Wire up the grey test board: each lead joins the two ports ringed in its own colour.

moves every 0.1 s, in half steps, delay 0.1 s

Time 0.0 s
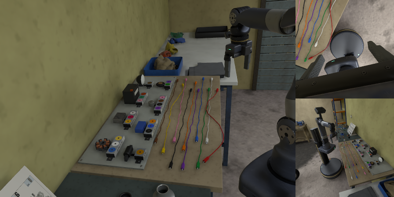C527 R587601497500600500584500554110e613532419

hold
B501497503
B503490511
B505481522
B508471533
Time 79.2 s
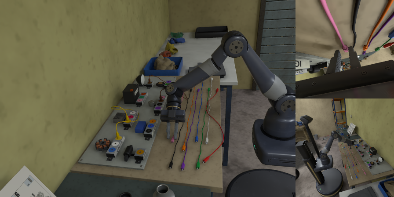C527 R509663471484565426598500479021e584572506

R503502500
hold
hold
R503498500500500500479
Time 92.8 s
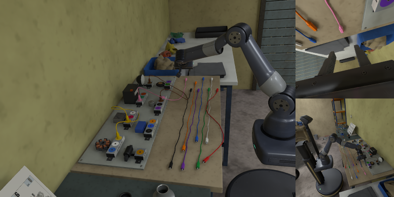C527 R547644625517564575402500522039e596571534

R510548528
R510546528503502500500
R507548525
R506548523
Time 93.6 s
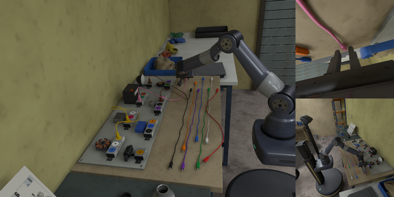C527 R549663634518564575403500523021e591580543

R502500499
R502500499500502500479
hold
hold
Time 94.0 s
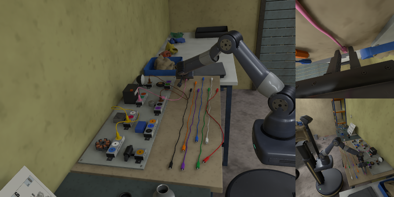C527 R549663634518564575403500524019e591581543

hold
hold
hold
R499482496500500503500
R497466493498502504500
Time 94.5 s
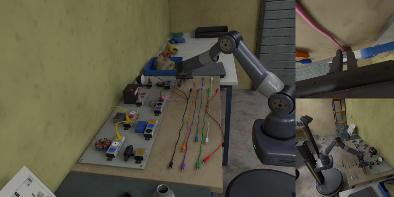C527 R549663634519564575403500524012e591581543

R496450488495508509500
R492442486491514517500
R489436480488518523500
R487438477486522524500
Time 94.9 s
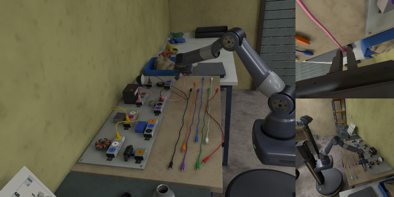C527 R547650631517571569406490533012e595575539

R483442473486524527500
R480450465484522528500
R477460459486522527500
R475466453486524527500
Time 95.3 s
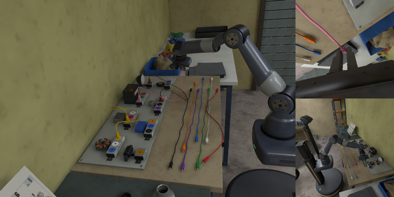C527 R542639624513581558417477550012e597572536

R473476450486524527500
R473484447484522528500
R473490447486522527500
R473492447486522527500
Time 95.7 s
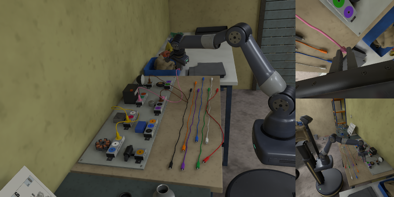C527 R536635612504588547433468567012e598570533

R472494448486522527500
R473494447484522528500
R473492447484524528500
R473492447484524528500
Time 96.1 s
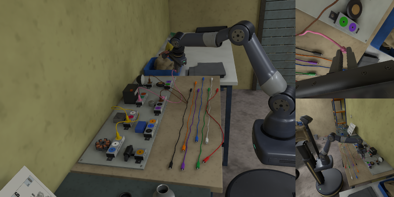C527 R530634601493593537453464581012e600567529

R474494449486522527500
R476494448486522527500
R476494448486522527500
R476494448484522528500
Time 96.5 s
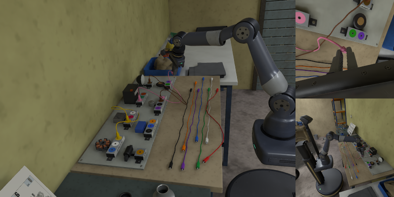C527 R524633589479593529475466591012e604563525

R474494449486522527500
R475494446486522527500
R475496446484522528500
R477498449484522528500
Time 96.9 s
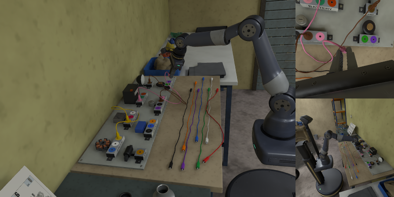C527 R518633578465591523498474597012e608560520

R476504450486522527500
R473510453486522527500
R472522458486522527500
R473532466486522527500
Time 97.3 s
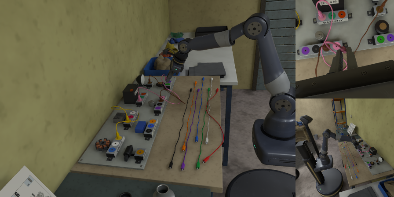C527 R512635568451584521519487597012e610558516

R477542478487520526500
R480548488488518523500
R485546497491512515500
R488536502496506508500
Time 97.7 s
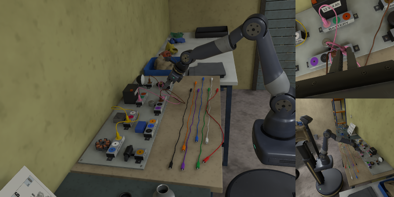C527 R507645564440577521533499595012e607560517

R494520502
hold
R503498500500500500500
hold
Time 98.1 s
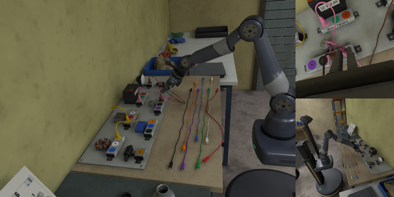C527 R506648565439577521533500594012e606560518

R501498502
R496502508
R493506513
R495514509
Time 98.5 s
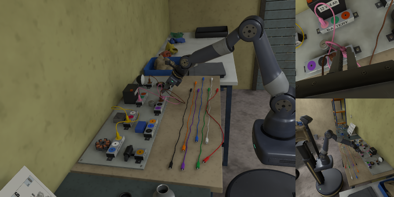C527 R505649566440577521533500594012e604561519

R500522503
R504520492498500501500
R506512485
R508504481
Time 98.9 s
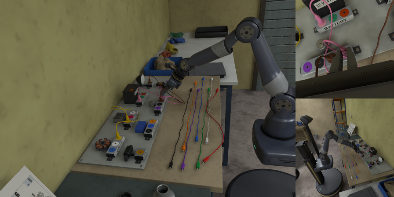C527 R505653565439577521533501594012e603562519

R505500483
R502498499
R498496514
hold
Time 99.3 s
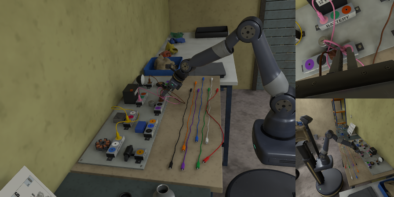C527 R505652564439577521533501594012e603562519

R501498504
hold
hold
R500502500498498501500
R500504500498496501500
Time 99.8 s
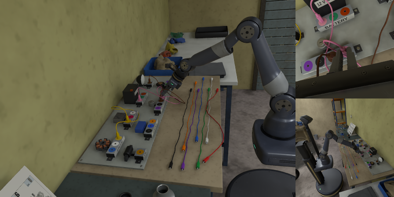C527 R505653565439577520533502594012e603562519

R500506500
R498506501
R500510500
R500512500
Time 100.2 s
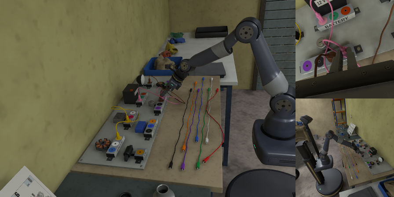C527 R505654565438576519532502595012e602562520

R502518499
R503518500
R503522500
R503526500
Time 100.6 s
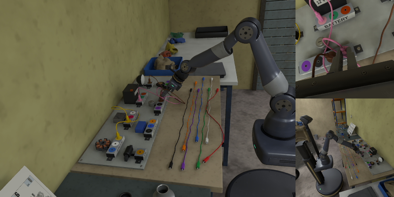C527 R505655565437576519532502595012e602563520

R503524500
R503528500
hold
R503528500
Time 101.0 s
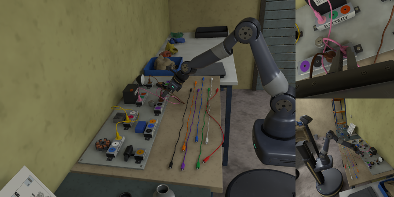C527 R505656565436574520532502595012e602563520

hold
hold
R503512500
R503500500
R503496500
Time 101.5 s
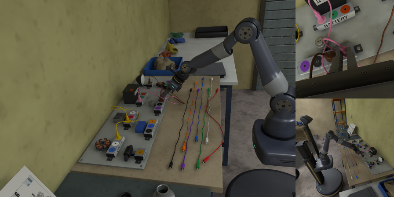C527 R505656565438576519532502595012e602563520

hold
hold
R503496500500500500510
R503496500500500500509
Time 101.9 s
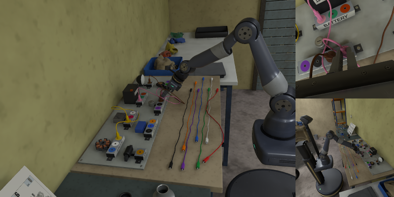C527 R505656565439577519532502595012e602563520

hold
hold
R506492498
R515482493
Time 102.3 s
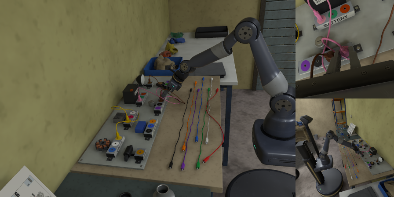C527 R505655565439577519532502595021e603563520

R527466489499502498500
R538448480493506495500
R539440469487512493500
R535442454478516489500
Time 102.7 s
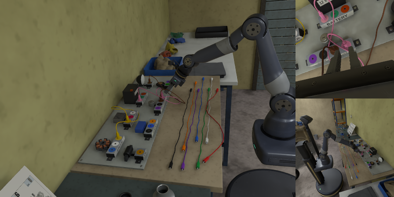C527 R512645561442579518536506593021e611558515

R524448440474520487500
R509458428473522486500
R500470420473520486500
R497480420472520487500
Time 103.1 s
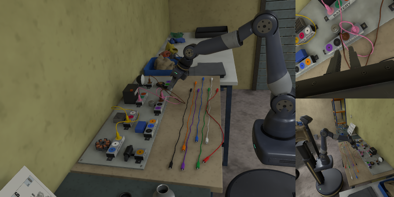C527 R515636548451587511550517585021e616555510

R496488418472520487500
R495496414472520487500
R495500417473520486500
R496500418473520486500
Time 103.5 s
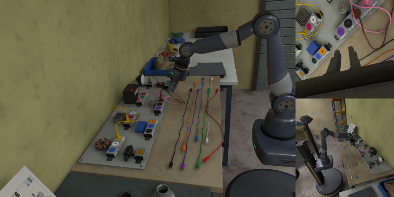C527 R514634528463593498566528570021e614555506

R497500416472520487500
R497500416472520487500
R497500416472520487500
R498500417473520486500
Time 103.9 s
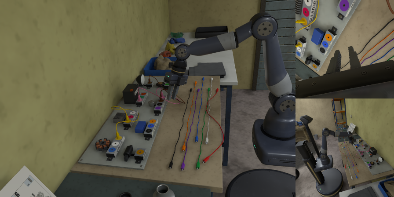C527 R513635509471594484579533552021e610556504

R495500417473520486500
R495500417472520487500
R497500420472520487500
R498500417472522487500
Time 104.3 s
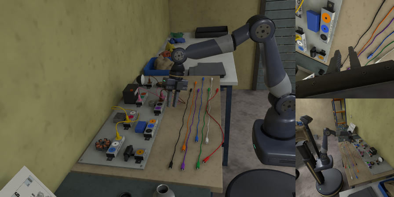C527 R512635491477592469589533532021e606558502

R496502418473522486500
R495500420473520486500
R495502420472520487500
R495508420472520487500
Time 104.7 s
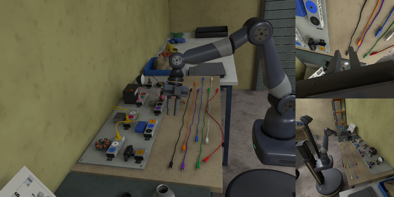C527 R511635473481587454596527511021e603559499

R496516424472520487500
R495526427472520487500
R495536433473522486500
R494544438474522487500
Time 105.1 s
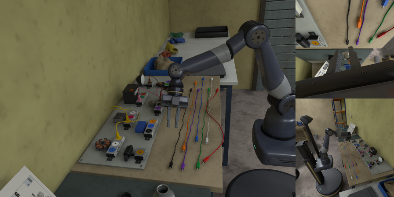C527 R510641457482578440598516491021e598562496

R493552444473520488500
R493554449473520488500
R495550458477518488500
R498536468483514491500
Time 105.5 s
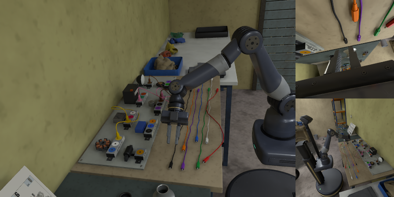C527 R508653445479567429597503474021e590567493

R498520481489508496500
R501508494
hold
hold
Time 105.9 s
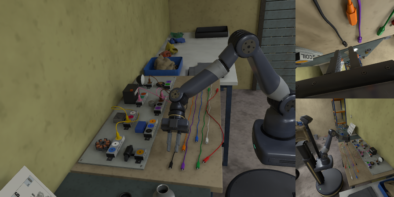C527 R507656443478564427596500471021e588568492

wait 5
R498502491
R495506481500498500500
R493510472
R492512471498498501500
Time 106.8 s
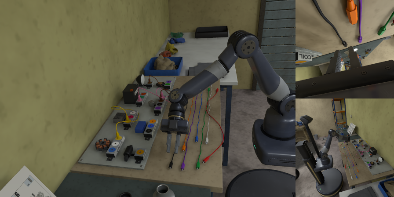C527 R506657440478565427596500472021e587570491

R492516471498498501500
R494518474498498501500
R497520480
R498520488
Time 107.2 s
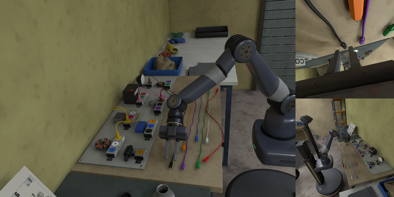C527 R505661433479564426596500473021e583573488

R500512497
R500504500
hold
hold
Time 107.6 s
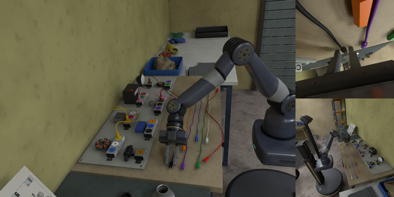C527 R504663432479564426596500473021e582574487

R504498502500500500479
hold
R501498502
hold
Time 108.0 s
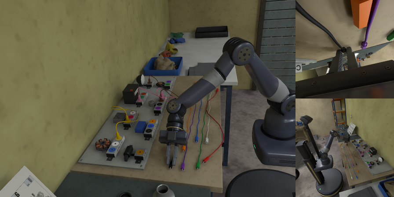C527 R504663432479564426596500473012e582574487

hold
hold
R501484504
R501470507501498502500
R499458511508492507500
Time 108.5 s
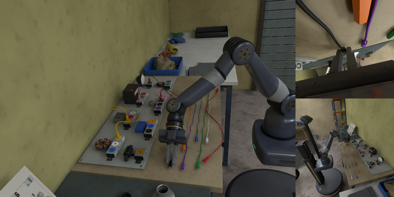C527 R504660433479564426596501474012e583573488

R499456511516486510500
R497452512521482514500
R496452514522478515500
R494452518524478517500
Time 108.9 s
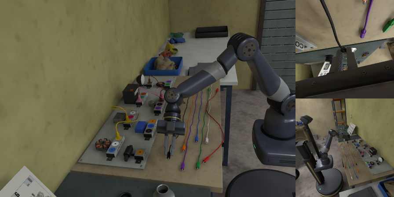C527 R503651435482572433598513487012e587570488

R493454521524478517500
R496458524524478517500
R494460528525476516500
R492464532525478516500
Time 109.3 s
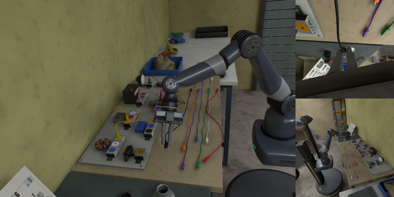C527 R501641441483581445596526508012e590567488

R491472533522478515500
R492474537524478517500
R493478539524478517500
R491482540524478517500
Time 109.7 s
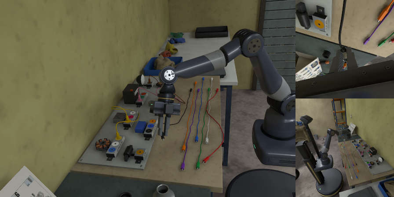C527 R499636448481588457589534529012e591566489

R491488540524478517500
R493490542524478517500
R493492542524478517500
R491494540525478516500
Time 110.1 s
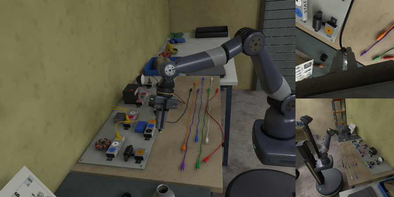C527 R497634457475592469578538549012e593565489

R493492542525478516500
R493492542524478517500
R493494542524478517500
R493494539524478517500
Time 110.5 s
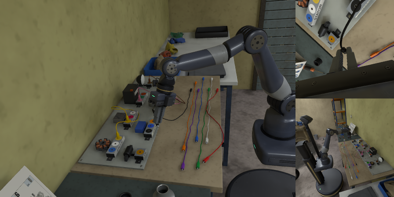C527 R494633466468593481564535568012e595564490

R493494539524478517500
R494494541524480517500
R493498539524480517500
R493502539524478517500
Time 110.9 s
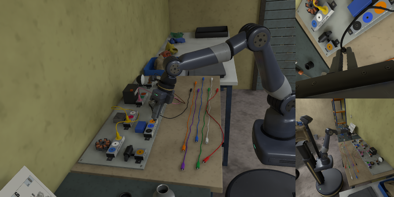C527 R492633474459591492547529583012e598562491

R492506537524478517500
R490512536524478517500
R488518533524478517500
R487524528524478517500
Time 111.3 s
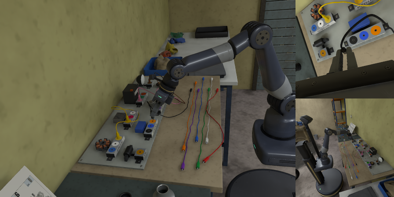C527 R490636482448586500529518594012e600561492

R488530523525478518500
R488534514524480517500
R489538509521482514500
R491536505512488508500
